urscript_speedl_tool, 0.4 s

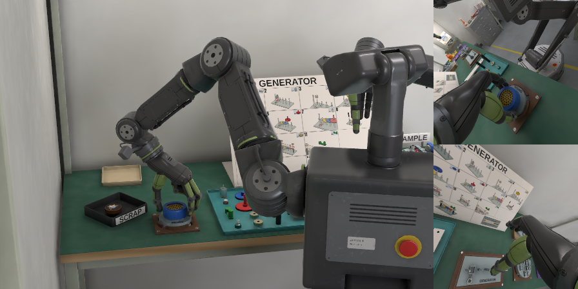R 348 575 1730, 0 100 0, 17 0 98, 96, tips 15 -12 123, 21 106 124, 4 106 125, -13 107 122, -28 104 102. L -106 749 1594, 0 100 0, -97 0 24, 61, tips 15 -9 124, 23 -85 125, 6 -85 125, -10 -40 65, -21 -40 57. Base. Camera 1571, 0 34 94, 100 1 0

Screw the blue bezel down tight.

speedl(in_tool([0.000, -0.001, 0.000, 0.00, 0.00, 0.00]), a=5) # right
rq_move(0) # right
set_thumb([0.000, 0.000, 0.000]) # right
set_index([0.000, 0.000, 0.000]) # right
set_middle([0.000, 0.000, 0.000]) # right
set_ring([0.000, 0.000, 0.000]) # right
set_little([0.000, 0.000, 0.000]) # right
speedl(in_tool([0.001, 0.000, -0.003, 0.00, -0.01, -2.00]), a=5) # left
rq_move(91) # left
set_thumb([0.000, 0.000, 0.000]) # left
set_index([0.000, 0.000, 0.000]) # left
set_middle([0.000, 0.000, 0.000]) # left
set_ring([0.000, 0.000, 0.000]) # left
set_little([-0.001, 0.000, 0.003]) # left
set_base([0.000, 0.000, 0.000])
